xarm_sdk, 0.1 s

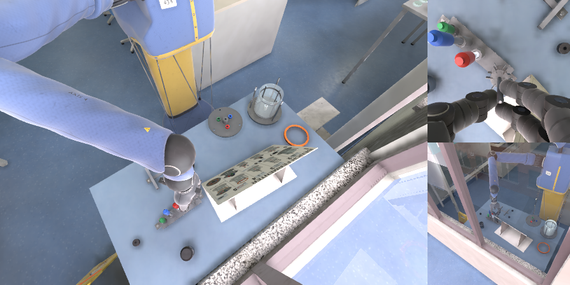R 805 -369 174, 0 0 -100, -62 78 0, 0, tips 0 -11 176, 15 10 179, -15 6 177. Base. Camera 962 -373 922, -35 24 -90, 55 83 0
arm.set_servo_cartesian([804.6, -368.8, 174.2, -180.0, 0.0, -141.4])
arm.set_gripper_position(0)
arm.move_thumb(0.0, -11.2, 176.4)
arm.move_index(15.2, 10.2, 178.9)
arm.move_middle(-15.2, 6.1, 177.1)
base.move(0.0, 0.0, 0.0)

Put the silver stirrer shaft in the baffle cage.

arm.set_servo_cartesian([804.8, -368.8, 202.4, -180.0, 0.1, -141.4])
arm.move_thumb(0.0, -0.2, 171.4)
arm.move_index(15.2, -1.3, 173.9)
arm.move_middle(-15.2, 0.6, 174.6)
